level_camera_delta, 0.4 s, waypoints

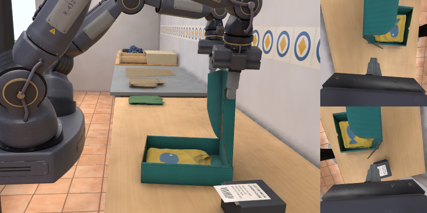R 188 162 790, 1 98 17, 100 0 -4, 0. L 196 163 1142, -1 98 -17, -100 0 4, 0. Base. Camera 458, 1 25 97, 100 -3 0

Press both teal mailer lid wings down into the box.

R498506511500499500500 L503506480500499500500 B500500500
